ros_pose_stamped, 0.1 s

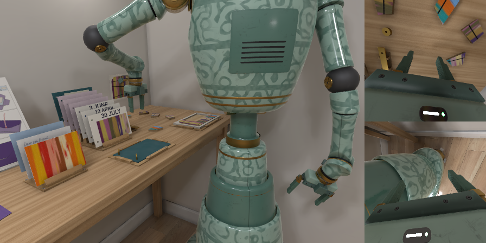R -11 -253 568, 38 31 -87, -15 -91 -39, 110. L 329 450 866, 5 4 -100, 79 -61 2, 58. Base. Camera -863 228 1139, 96 0 -28, -1 -100 -2
right_pose: {position: {x: -0.0109, y: -0.2529, z: 0.5678}, orientation: {x: -0.960, y: 0.111, z: -0.178, w: 0.184}}
right_gripper: {position: 0.1100}
left_pose: {position: {x: 0.3289, y: 0.4504, z: 0.8660}, orientation: {x: -0.896, y: -0.442, z: -0.031, w: 0.004}}
left_gripper: {position: 0.0585}
base: {forward: 0.0000, left: 0.0000, turn_left: 0.000}

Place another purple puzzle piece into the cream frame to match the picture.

right_pose: {position: {x: -0.0107, y: -0.2529, z: 0.5678}, orientation: {x: -0.960, y: 0.111, z: -0.178, w: 0.184}}
left_pose: {position: {x: 0.3188, y: 0.5005, z: 0.8616}, orientation: {x: -0.886, y: -0.463, z: -0.002, w: 0.000}}
base: {forward: 0.0002, left: 0.0000, turn_left: -0.001}
